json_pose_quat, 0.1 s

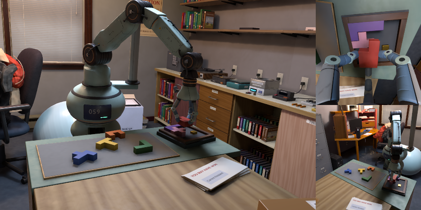R 458 357 96, -1 -1 -100, 19 98 -1, 47, tips 0 -33 147, 29 17 147, -24 14 146. Base. Camera 1531 -70 438, -94 26 -24, 25 97 6
{"arm": {"position": [0.458, 0.357, 0.096], "rotation": [0.003, -0.093, -0.996, 0.003], "gripper": 0.047, "thumb": [0.000, -0.033, 0.147], "index": [0.029, 0.017, 0.147], "middle": [-0.024, 0.014, 0.146]}, "base": [0.000, 0.000, 0.000]}

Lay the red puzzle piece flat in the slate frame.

{"arm": {"position": [0.460, 0.404, 0.095], "rotation": [0.001, -0.071, -0.997, 0.000], "gripper": 0.032, "thumb": [0.000, -0.025, 0.145], "index": [0.021, 0.008, 0.144], "middle": [-0.019, 0.011, 0.144]}}
